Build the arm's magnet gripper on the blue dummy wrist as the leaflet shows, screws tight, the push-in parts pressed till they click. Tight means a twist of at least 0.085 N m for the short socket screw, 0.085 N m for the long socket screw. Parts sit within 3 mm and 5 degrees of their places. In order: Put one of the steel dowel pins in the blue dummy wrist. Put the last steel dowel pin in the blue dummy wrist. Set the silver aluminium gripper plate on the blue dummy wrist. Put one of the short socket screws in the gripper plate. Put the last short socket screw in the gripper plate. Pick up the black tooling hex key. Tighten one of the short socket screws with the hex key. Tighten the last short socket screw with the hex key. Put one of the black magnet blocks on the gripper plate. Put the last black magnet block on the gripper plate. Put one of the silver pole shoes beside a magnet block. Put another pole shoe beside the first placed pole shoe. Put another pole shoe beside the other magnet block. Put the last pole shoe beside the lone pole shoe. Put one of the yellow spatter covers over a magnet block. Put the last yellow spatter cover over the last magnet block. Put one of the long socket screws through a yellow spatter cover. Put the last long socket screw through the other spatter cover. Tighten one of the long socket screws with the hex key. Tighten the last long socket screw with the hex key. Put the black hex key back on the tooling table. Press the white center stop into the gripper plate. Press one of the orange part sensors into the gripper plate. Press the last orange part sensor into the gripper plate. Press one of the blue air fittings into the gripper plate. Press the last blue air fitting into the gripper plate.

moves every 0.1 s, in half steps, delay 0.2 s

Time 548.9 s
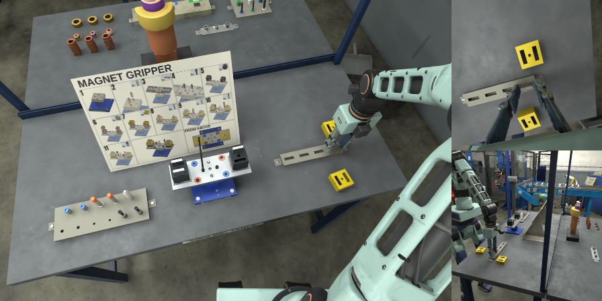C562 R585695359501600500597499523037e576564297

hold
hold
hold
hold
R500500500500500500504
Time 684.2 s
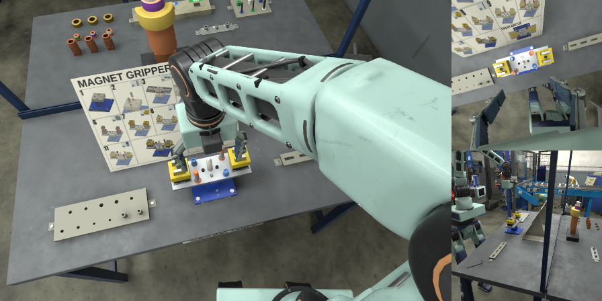C562 R490642321500600501597500523111e534531256

done
